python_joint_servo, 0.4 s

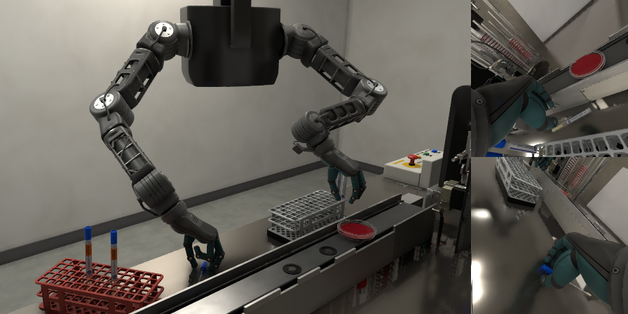R joints 39 38 -56 62 93 -49 -64, 582 -248 866, 1 2 -100, 45 89 2, 28, tips 15 25 125, 24 68 125, 6 68 126, -10 40 66. L joints 52 32 -80 98 18 -101 101, 530 170 970, -1 14 -99, -76 -64 -8, 23, tips 15 -28 124, 21 -66 126, 4 -66 125, -12 -66 122. Torso joints 510. Base. Camera 1466 -450 1398, -91 29 -28, 30 95 1
right.servo_j([0.686, 0.663, -0.971, 1.088, 1.616, -0.851, -1.123])
right.gripper.move(0.028)
right.move_thumb(0.015, 0.025, 0.125)
right.move_index(0.024, 0.068, 0.125)
right.move_middle(0.006, 0.068, 0.126)
right.move_ring(-0.010, 0.040, 0.066)
left.servo_j([0.909, 0.556, -1.389, 1.717, 0.320, -1.758, 1.771])
left.gripper.move(0.023)
left.move_thumb(0.015, -0.028, 0.124)
left.move_index(0.021, -0.066, 0.126)
left.move_middle(0.004, -0.066, 0.125)
left.move_ring(-0.012, -0.066, 0.122)
torso.move(0.510)
base.move(0.000, 0.000, 0.000)

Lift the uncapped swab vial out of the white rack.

right.servo_j([0.682, 0.661, -0.969, 1.084, 1.620, -0.848, -1.131])
right.gripper.move(0.030)
right.move_thumb(0.015, 0.023, 0.125)
right.move_ring(-0.010, 0.040, 0.065)
left.servo_j([0.840, 0.536, -1.413, 1.616, 0.256, -1.748, 1.965])
left.move_thumb(0.015, -0.027, 0.124)
